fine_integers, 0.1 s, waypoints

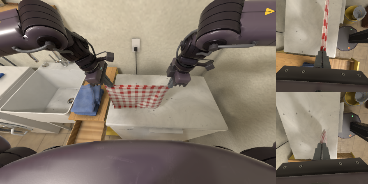R 405 -159 1187, 9 5 -99, -100 2 -8, 2. L 411 140 1186, 8 -27 -96, -100 2 -9, 2. Base. Head 0 56. Camera 127 0 1543, 56 0 -83, 0 -100 0
40536,-15917,118693,-21357,21686,-342,247,41104,14010,118596,20800,-21505,3793,187,0,0,0,0,9779

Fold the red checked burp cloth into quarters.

39824,-15867,116176,-21277,21818,-356,330,40425,13980,116076,20992,-21336,3657,0,-3,4,4,-61,9771
